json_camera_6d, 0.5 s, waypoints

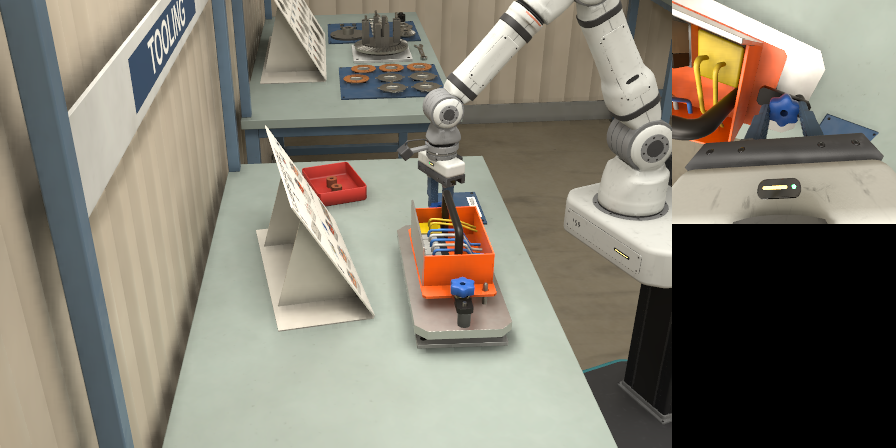R 225 -38 1727, 3 88 47, -46 -41 79, 41. Camera 905, -3 -88 -47
{"arm": {"position": [0.225, -0.038, 1.727], "rotation": [-0.888, 0.239, -0.394, -0.460, -0.406, 0.790], "gripper": 0.041}}

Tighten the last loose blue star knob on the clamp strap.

{"arm": {"position": [0.226, -0.037, 1.727], "rotation": [-0.849, 0.270, -0.454, -0.527, -0.386, 0.757], "gripper": 0.056}}
